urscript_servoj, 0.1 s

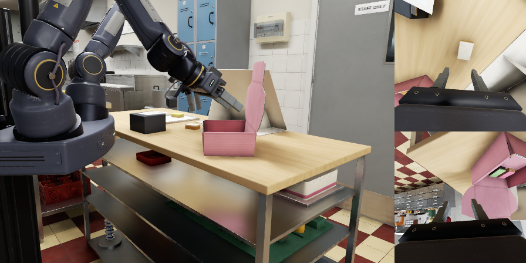R joints -55 47 -66 124 -48 -40 48, 536 -129 1011, 77 27 -58, -33 94 0, 53. L joints 34 26 9 99 -15 40 -49, 464 390 939, 21 -13 -97, 51 86 0, 53. Torso joints 549. Base. Camera 401 -917 1103, 5 98 -20, 100 -5 1
servoj([-0.9655, 0.8138, -1.1441, 2.1668, -0.8405, -0.6904, 0.8332]) # right
rq_move(132) # right
servoj([0.6008, 0.4474, 0.1651, 1.7358, -0.2703, 0.6927, -0.8476]) # left
rq_move(131) # left
set_torso([0.549])
set_base([0.000, 0.000, 0.0000])

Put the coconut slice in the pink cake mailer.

servoj([-0.9647, 0.8138, -1.1439, 2.1666, -0.8404, -0.6905, 0.8335]) # right
servoj([0.6602, 0.5151, 0.1650, 1.7178, -0.2697, 0.6425, -0.9353]) # left
set_base([0.000, 0.000, 0.0002])
